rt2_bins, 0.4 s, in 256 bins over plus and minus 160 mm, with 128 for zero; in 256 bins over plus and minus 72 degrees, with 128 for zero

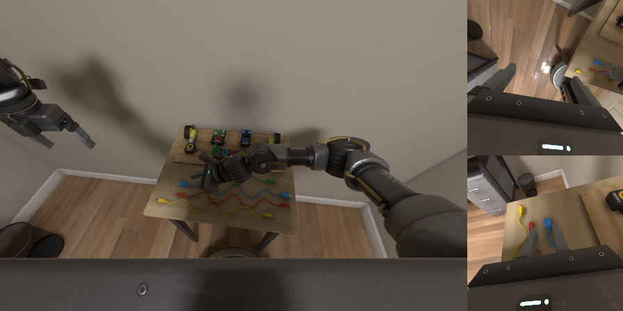R 417 156 852, 8 82 -57, 100 -10 0, 29. L 429 466 1057, 0 0 -100, 0 -100 0, 110. Base. Head 0 54. Camera 123 0 1422, 59 0 -81, 0 -100 0

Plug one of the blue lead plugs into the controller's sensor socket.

0 128 131 126 128 127 128 188 128 128 128 128 128 128 0 128 128 128 128 128
